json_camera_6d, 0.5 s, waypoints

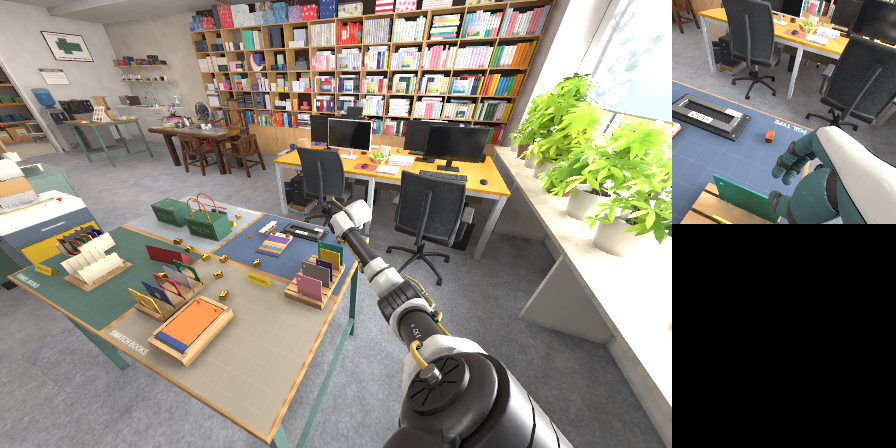R 16 45 906, -41 69 60, 38 -47 80, 12, tips 15 33 124, 24 60 125, 7 61 125, -10 40 66, -21 39 60. Base. Head -46 32. Camera 712, 0 -84 -54
{"arm": {"position": [0.016, 0.045, 0.906], "rotation": [-0.831, -0.552, 0.074, 0.381, -0.466, 0.798], "gripper": 0.012, "thumb": [0.015, 0.033, 0.124], "index": [0.024, 0.060, 0.125], "middle": [0.007, 0.061, 0.125], "ring": [-0.010, 0.040, 0.066], "little": [-0.021, 0.039, 0.060]}, "base": [0.000, 0.000, 0.000], "head": [-0.799, 0.564]}

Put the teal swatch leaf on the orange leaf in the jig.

{"arm": {"position": [0.022, 0.054, 0.907], "rotation": [-0.826, -0.557, 0.082, 0.392, -0.464, 0.794], "gripper": 0.013, "thumb": [0.015, 0.033, 0.124], "index": [0.024, 0.062, 0.126], "middle": [0.007, 0.061, 0.125], "ring": [-0.010, 0.041, 0.065], "little": [-0.022, 0.039, 0.059]}, "base": [0.000, 0.000, 0.000], "head": [-0.796, 0.564]}
